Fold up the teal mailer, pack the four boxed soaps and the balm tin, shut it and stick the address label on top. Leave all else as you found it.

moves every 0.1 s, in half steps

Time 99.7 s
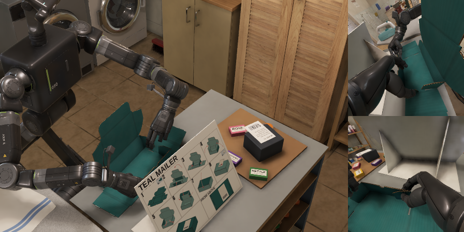C541 R468840548541569559583499444001t517539622i523555624m508555624r490543556l478542551e350818539 L479824592479598500535508593073t515497625i523410625m506409625r490460566l479461560e470799678

L546486608493434537500
L546488612493432539500
Rt498518492m497487493 L542496613491430539500
L534506612491430539500e471536651
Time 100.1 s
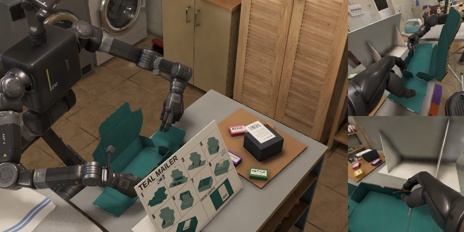C541 R468840548541569559583499444001t516539622i523555624m507555624r490543556l478542551e350818539 L487823614459589479485517598072t515497625i523410625m506409626r490460566l479461560e470809707

L526520614492430541500
L518528615492430541500
L511540607492430541500
L506546596492432543500
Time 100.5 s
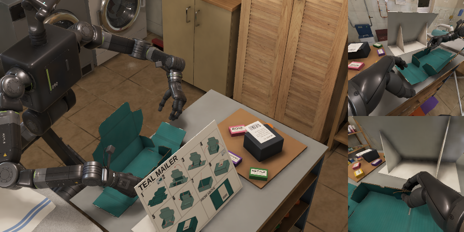C541 R468840548541569559583499444001t516539622i523555624m506555624r490543556l478542551e350817539 L490828634454574452438512577072t515497625i523410625m506409626r490460566l479461560e459814737

L497566562486442549500
L488588523480454552500
L488580499484470542500
L494542495492486521500
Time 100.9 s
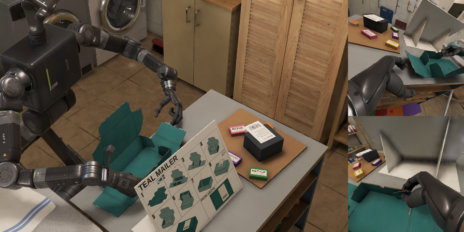C541 R468840548541569559583499444001t516539622i523555624m506555624r490543556l478542551e350818539 L489842639451553431417496556072t515497625i523410625m506409626r490460566l479461560e446819749

hold
Rt498517493
R498514504
L497500492
L486500475
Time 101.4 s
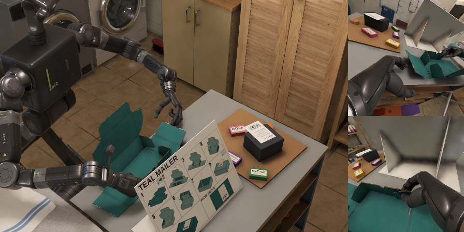C541 R468840548541569559583499444001t515539622i523555624m506555624r490543556l478542551e350817539 L488842638451553431417496556072t515497625i523410625m506409626r490460566l479461560e445820748

L476500456500502500500
L469498448498504498500
L469494448492504495500
L466490451483502491500
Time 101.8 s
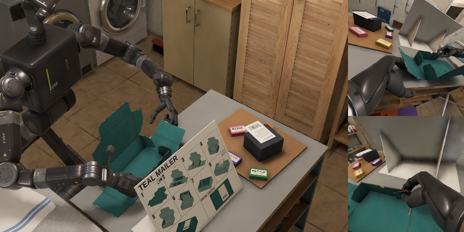C541 R468840548541569559583499444001t515539622i523555624m506555624r490543556l478542551e350817539 L482841628451551430418500558072t515497625i523410625m506409626r490460566l479461560e446823743

L464488455475500486500e481530484
L464482457468500483500
L464480459466500479500
L464478457464502477500i501501500
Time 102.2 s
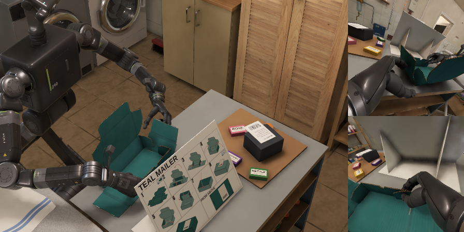C541 R468840548541569559583499444001t515539622i523555624m506555624r490543556l478542551e350818539 L476838619456542420420522555072t515497625i523410625m506409626r490460566l479461560e441830740

L464478457466504479500
L466480455468506483500
L468484455473506488500i501500500
L468486457478510496500
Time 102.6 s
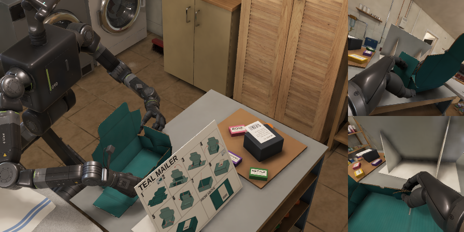C541 R468840548541569559583499444001t515539622i523555624m506555624r490543556l478542551e350818539 L469834610457529414425542551072t515497625i524410625m506409626r490460566l479461560e432841730

L473490462482510500500
Rt497517494i498489495 L486494477490508501500
hold
hold
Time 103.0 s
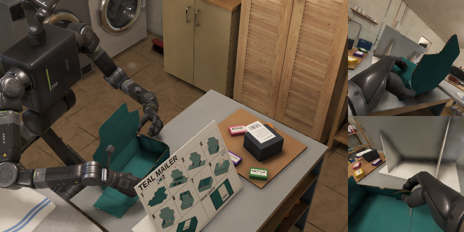C541 R468840548541569559583499444001t514538623i523554624m506554624r490543556l478542551e350818539 L466832607454524415427545552072t514497625i524410625m506411625r490460566l479461560e428845723

L499502494500502498500t501501500i499502500m500501500
L499502490498506496500i499507500m500505500
L499502488495508494500i500506500
L497502486494508495500i500505500m500505501
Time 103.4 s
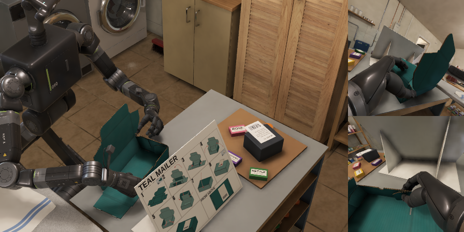C541 R468840548541569559583499444001t514538623i523554624m506554624r490543556l478542551e350818539 L466832605452523415430549553069t516499624i524416625m506415625r490460566l479461560e428846720

L497504486494508495500t499500500i500505500m500505501
Rt500518492 L497504486495508494500m500505501
L499504486495506494500t499491501m499502500r500500499l500500499
L497504486495506494500r500500498l500500498
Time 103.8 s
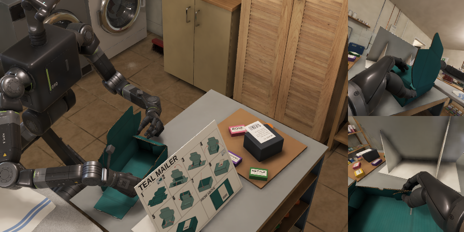C541 R468840548541569559583499444001t513538622i523553624m506554624r490543556l478542551e350818539 L466832604449521416435554553062t516498625i523420625m507420625r490460565l479461559e427847715

Lt499490500i500502500m499501500
Lr500499498l500499498
hold
hold
hold
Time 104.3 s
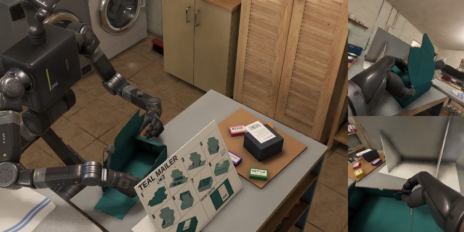C541 R468840548541569559583499444001t513538622i523553623m506554624r490543556l478542551e350818539 L466832603448520417436555553058t516494624i523422625m507421624r490459563l478460557e427847714

L496510482514510517500
L494516472527516532500
L497522470535516531500
Rt502517493i499491496m499486492 L500524480534508521500
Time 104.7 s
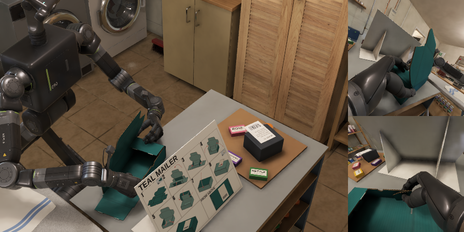C541 R468840548541569559583499444001t513538622i523553623m506555624r490543556l478542551e350817539 L464834599437523426434535567058t516495624i523422625m507421625r490459563l478460557e435844715

L503520490523504510500t499490500i500504500m500504500r500500499
Lt499490500i500505500
L504510500504500502500t499488500i500505500m499506500r500500499l501500499
Lt499487499i500504499r500500499
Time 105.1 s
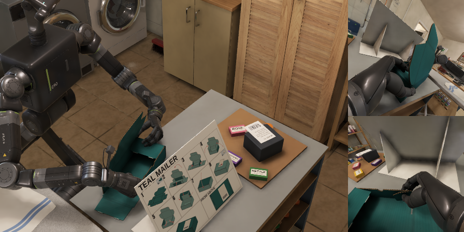C541 R468840548541569559583499444001t513538622i524553623m504555624r490543556l478542551e350818539 L464835599436526428434529569053t517493625i523428625m508422625r490459562l479460556e439841716

Lt499486499i500503499m499508499r500499498l500500498
Lt499484499i500504500m499509499
L504506502504502500500t499484498i500504499m499511498r500499498l500499498
L501508506509514493500r500499497l500499498
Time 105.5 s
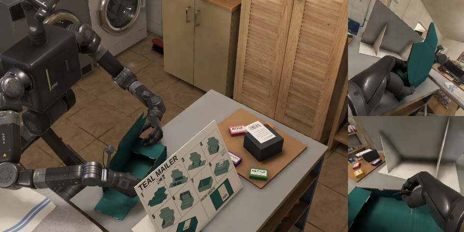C541 R468840548541569559583499444001t513538622i524553623m504554623r490543556l478542551e350818539 L464836599435527429435529570040t517484624i523433624m507426625r490458560l478459554e439841716

Rt503518493m502487493 L497510510517530488500t499488499i500502500m499508499l500499498
L499510512515544489500t499496500i500500501r499499497l500499498
L507510511509548491500t498500500i500499501m499505499r499500499l500500499
L516508503503536490500i500500501m499507499r500500501l501501501
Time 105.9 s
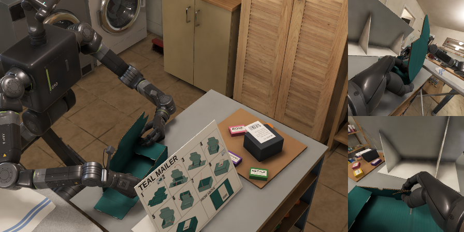C541 R468840548541569559583499444001t515538622i524553623m509554623r490543556l478542551e350818539 L463837601421536451459528587037t517481624i523433625m507425626r490458556l478459552e448836710

L525506492501520488500t498501500m499506499r500501503l501501502
Rm496486492 L533504483499510486500r500501504l501501503
L530504481499506486500t498500501i500499500r500500505l500501503
R501512510502498502500t502518493i497491496m498487493 L519504484499504488500t498499500m499503500r500499505l500501503
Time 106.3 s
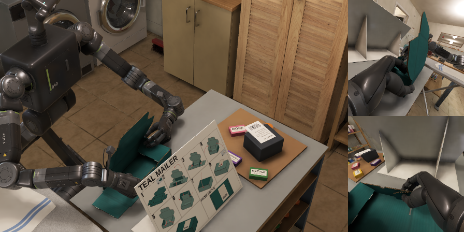C541 R468840547541569559582499443001t513538622i524554623m503554623r490543556l478542551e350817539 L470838599422543454466532588040t517485625i523433625m507429625r491460558l478460555e452832703

Rt504518493m502488494 L507502489501504494500r499499505
Lr499499505l501500502
L495502494t499499500
Lr499498505
L494502497m500501500r500499501
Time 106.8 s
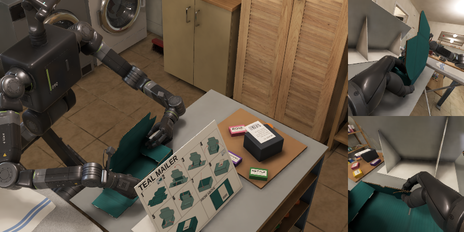C541 R468840547541569559583499444001t515538622i523554624m508554623r490543556l478542551e350817539 L470838599423544454466533588040t517485625i523432625m507428626r490462560l479461557e453831702

R501510512i498489495m497487493 L496502500504506502500t500499500m500501500r500500499l500500499
R501510508 L496502504506508501500t500501500i500499500m500499500
R500510504e502498498 L497502506506508503500t500502500i500498500m500498500
Ri497491496e500496498 L499500508501512494500t500503500i500497500m500497500e515484493
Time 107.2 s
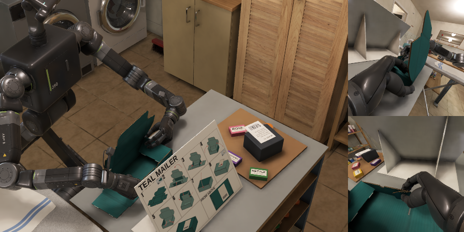C541 R468840547541569560583500444001t516537623i525553623m509553623r490543556l478542551e350817538 L470837600420544458469530590044t517487625i523431625m508425626r491462559l479461556e454831702

L503500508492520479500t500503500i500497500m499498500
L510498501489526463500
R500510504 L517500492492528457500t500500499m499501499r500499501
L525498482500524454500t500498500
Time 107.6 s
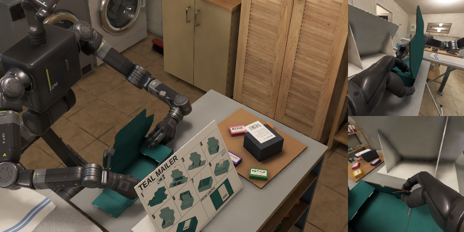C541 R468840546541569560583499444001t516538623i524554624m509553623r490543556l478542551e350816538 L473838600427560468493540591048t517489624i523428625m508422626r491462558l479461556e458826697

L524498474506518455500t500497500m499502499
L521498468510514457500m499503499r499499502
L519500464510514457500
L513498465508518455500t500499500
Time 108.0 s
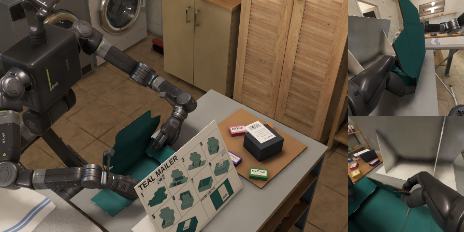C541 R468840545541569559582499443001t516537623i524554624m509553622r490543556l478542551e350816538 L479839596445580477511534593046t517486624i523428625m508423625r491463555l478461556e464817690

Rt502523490m497491496 L502500472504522453500m499503500
L492500477502528450500m499504500r499497506
L484502479499530448500r499497507
L484502481499530448500
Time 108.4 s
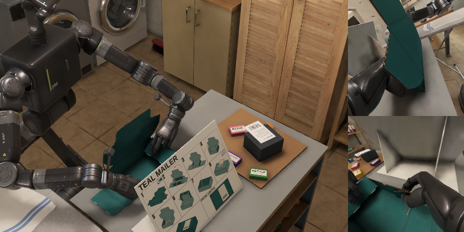C541 R468840546541569560583499444001t516538622i524555624m507553623r490543556l478542551e350816538 L479840592471594484536527589049t517490624i523428625m507425625r490461560l478461556e466812685

L495506492498526450500t500495500r500500501
L497504494499522460500t499493500m500501500r500500499
L500502498498512478500t499492500
Lt499492500m500500501
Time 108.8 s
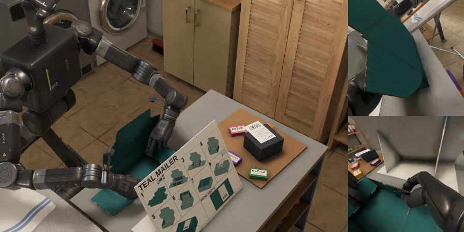C541 R468840546541569560583499444001t516538622i524555624m507553623r490543556l478542551e350816538 L480841591490598485552518584048t517490625i523428625m507426625r490461560l478461556e467810684

Lt499491500
L502500502500498500500t499490499m500499500
hold
Lt497495499i500503500m499502499r500499506l500500503
L506500501496504502500t498492500m499504499
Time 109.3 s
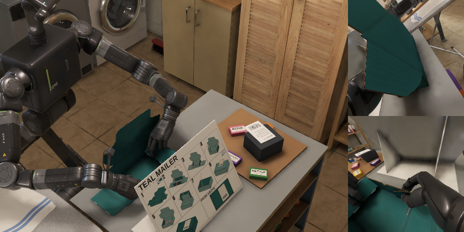C541 R468840546541569560583499444001t516538622i524555624m507553623r490543556l478542551e350816538 L480841591491598485552518584047t517489624i524429626m507425625r490461563l478461558e467810685

L510502505494510505500t499481498i499508499m499509498r500499502l501500501
L515502507493512507500t501469494i499512497m500513496r500499497l501500497
L515504507493514507500t501469493i499513496m500513496r500500497
L514504505491514507500t500470492i499514496m500512497r500500497
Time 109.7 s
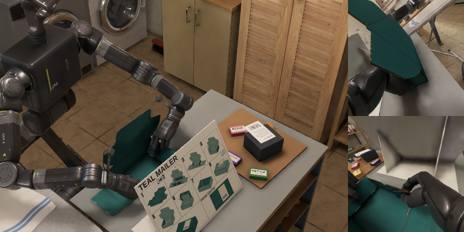C541 R468840546541569559583499444001t516538622i524555624m507553623r490543556l478542551e350816538 L482842593485597482559523577025t519477624i523438624m506436623r490460562l479461556e466810683

L514502503491514507500t498473492i499512497m499509498r500500497l501499498
L514502503491514507500t498474492i498512497m499509498l501499498
L512502501491512507500t497476492i498513496m499509497r500499497l500499498
L508502501m500509497l500500498
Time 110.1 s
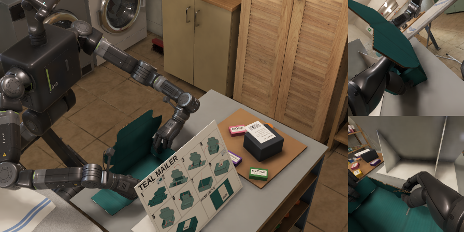C541 R468840546541569560583499444001t516538622i524555624m507554623r490543556l478542551e350816538 L484842593479595478564530570018t520472623i523439624m506438624r490459559l479459553e466808679

L504502502498502502500t496478493r500499498l500500498
Ll500499498
Rt501522490 L502500502498500502500
L504500504487498513500t495479493r499499499
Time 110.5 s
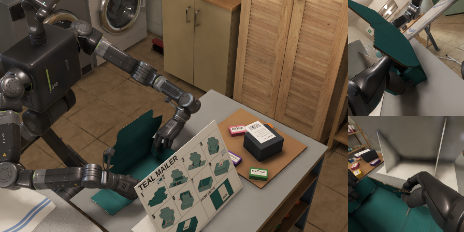C541 R468840546541569560583499444001t516538622i524555624m507554623r490543556l478542551e350816538 L485842593478595477565532569018t520471623i523439625m506438624r490459557l478459551e466807678

L506500505474498524500
L507500507467500531500
L506500505468500529500
L502502500487498513500
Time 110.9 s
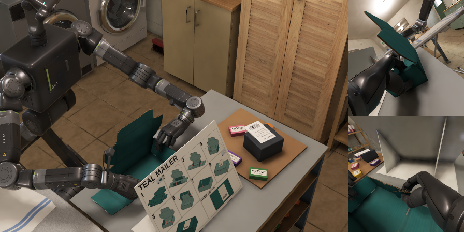C541 R468840546541569559583499444001t516538622i524555624m507554623r490543556l478542551e350816538 L485842594462583460557555561018t519471622i523438625m506438625r490458556l478459551e464809677

L497504494505498494500
L493506493520498480500t495481494i498515494m499510495r500499499e509494511
L493510493526500476500
L495516494524498478500
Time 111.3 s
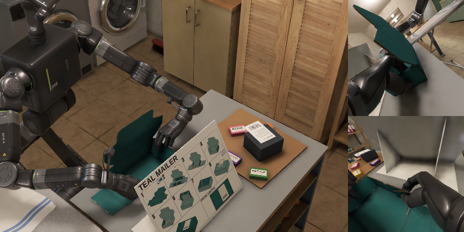C541 R468840546541569559583499444001t516538622i524555624m507554623r490543556l478542551e350816538 L485842593473592472563539567017t518471623i523440624m506440623r490457556l478458551e466808678

Rt500521491i497489496 L497522494519498482500t495479493i499512495m500507497
L498528496519498482500
L500532496521498482500t500477492i499509497m500507497
L500530498515500487500
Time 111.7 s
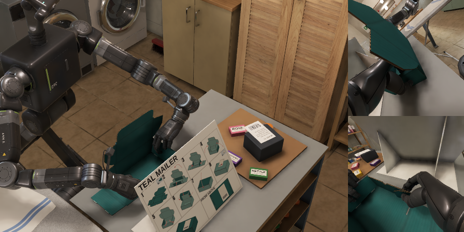C541 R468840546541569559583499444001t515539622i522556624m507554623r490543556l478542551e350816538 L485843593484597483566523571016t519471623i524441623m506440622r490457556l478458551e467806678

hold
Ri498487494m498489494
hold
hold
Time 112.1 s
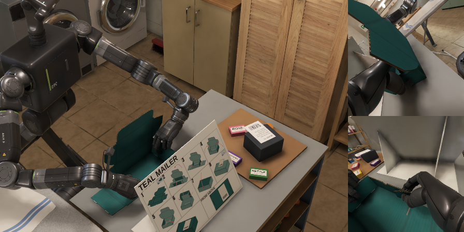C541 R468840546541569559583499444001t515539622i522556624m504554623r490543556l478542551e350816538 L485843593485598483567522571016t520471623i524440624m506440622r490457556l478458551e467805677

L500522500
L500514500
L500508500
L502504500
L504502502491498511500
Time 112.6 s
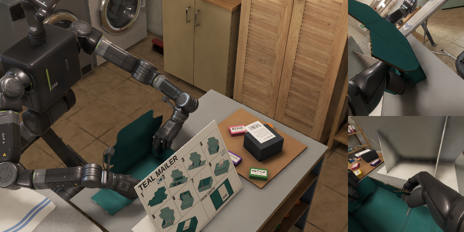C541 R468840546541569560583499444001t515539622i522555624m504553623r490543556l478542551e350816538 L485842593485598484567521571016t519471623i524440624m506440622r490457556l478458551e467805677

L504502504482498520500
Rt500520491i499488495m501489495 L506502505474498526500
L506502505474498526500
L504500504482498520500
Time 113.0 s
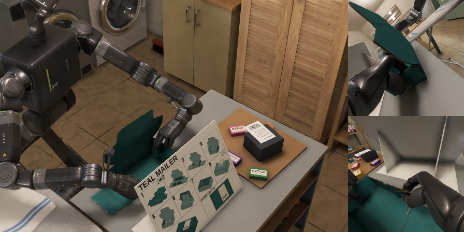C541 R468840546541569560583499444001t515538622i523555624m506553623r490543556l478542551e350816538 L485842593472591471563541566016t519470622i524439624m506439623r490457556l478458551e466808678

Lt499480493i498512496m499510496
hold
hold
L498500498
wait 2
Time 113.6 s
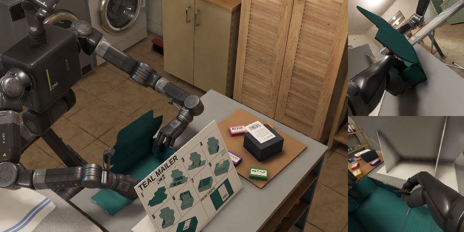C541 R468840546541569559583499444001t515538622i523555624m506553623r490543556l478542551e350816538 L485842594469589468561545565015t519470622i524440625m506439624r490457556l478458551e465808677

L497504494513498483500t499490497i499506498m500505497
L497506488527498466500t501500500i500499500m500501500
L497510484534500453500t500501500m500499500
L499516484536500453500t499501500i500498500m500498501e509470491
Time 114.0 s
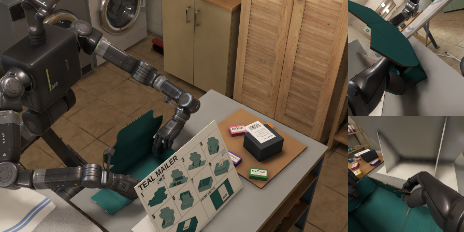C541 R468840546541569559583499444001t515538622i523555624m506553623r490543556l478542551e350816538 L485843592486597481568523570020t521473623i524438625m506439624r490457556l478458551e466806677

L497516486536500451500t498500500i500498500m500498500
L499514492534500455500t499500500i500498500m500497500
L500510496521500470500t497503500i500493500m500493500r500502503l500500502
Lt495503501i499492500m500492501r500502506l500501503
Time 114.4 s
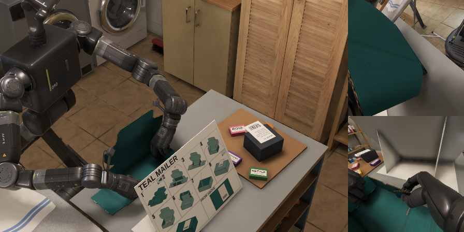C541 R468840546541569560583499444001t515538622i523555624m506553623r490543556l478542551e350816538 L486846590515599503570487570028t519476623i524433625m506434624r490458556l478458552e468801673

Lt494504501i499493500r500501504l501502506
Lt497501501m500498501r500500503
Rt498520491m499490495 Lt500499500r500500503l500500503
Lt501498500i500502500m501501500l500500502
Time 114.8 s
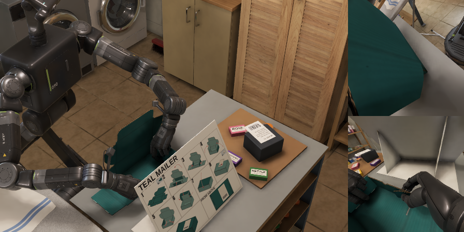C541 R468840546541569560583499444001t515538622i523555624m506553623r490543556l478542551e350816538 L486846591516599504570486571036t515478624i523426625m506428625r490459562l479460557e468801674

Lt500497500m501500500r500501504l500501502
Lt500496500i500504500
Lt500496500i500499500
Lt500496500
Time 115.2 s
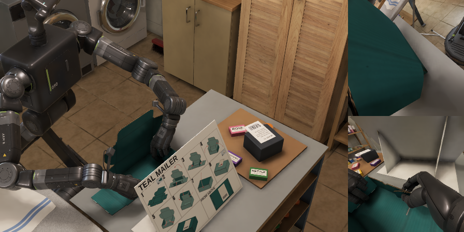C541 R468840546541569560583499444001t515538622i523555624m505553623r490543556l478542551e350816538 L486846591516599503570487571033t515475624i524428625m507428625r490460565l478461559e468801674

Lt501492498i500505499m499505499r500500499
Lt502481495i499512498m499511497r500500497l501499498
Lt503472490i498515497m499515495
Li499510497m500510496r500500497l501499497
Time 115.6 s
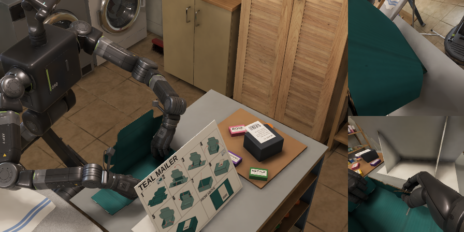C541 R468840546541569560583499444001t515538622i523555624m505553623r490543556l478542551e350816538 L486846591516599504570486570020t515472624i523436624m506437623r490459564l479460558e468801674

Lt503471489i499508498m500507498r500500497
Rm500489494 L498496500i500505499m500505499r500500497l500500498
L498496500496498502500r500500497l500500498
L498494500489498511500t502472489r500500497l500500498
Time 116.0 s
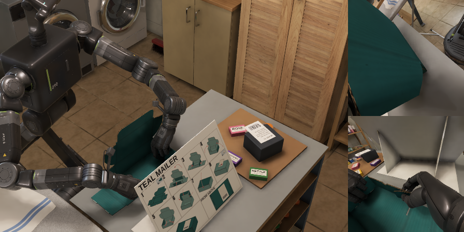C541 R468840546541569560583499444001t515538622i523555624m504553623r490543556l478542551e350816538 L486846591516599504570486570016t516470623i523439624m506439623r490457563l479460555e468800674

L500492502480498520500r500500497l500499498
L502492504474498526500r500500497l500499498
L505492506472498527500t502472489m500502499r500500498l500499498
L504494504480498520500i500502499r500500498l500499498
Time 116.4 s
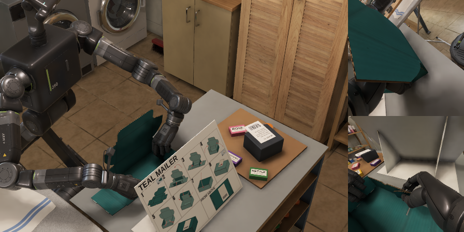C541 R468840546541569560583499444001t515538622i523555624m504553623r490543556l478542551e350816538 L486845591503600492571504571017t515473624i523441623m506441622r489453564l478459553e467804677

L504496504
Rt497520492i497487495m501489494 Lm500501500
hold
Lt502469488
Rt498520491m502488493
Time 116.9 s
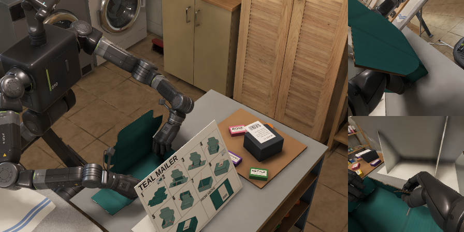C541 R468840546541569560583499444001t514538623i522555624m503553623r490543556l478542551e350816538 L486845591500599488571508570017t515472624i523440623m506441623r489452564l478458551e467804677

hold
R499510506m500490495
R500508504t497521491i499489495m497494497 Lt501470489m500501500
R504506502 Lt501470488
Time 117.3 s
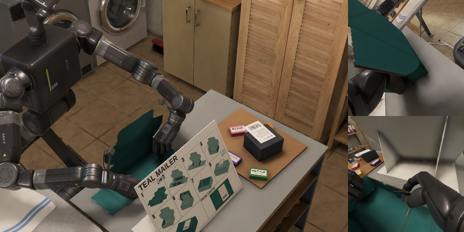C541 R468840546541569560583500444001t514538623i522554624m507553623r490543556l478542551e350816538 L486845591500599488571508570017t515472624i523440623m506441623r489452564l478458551e467804677

R506504497m499491496 Lt502469488
R504504498 Lt502468487
hold
Lt501470488
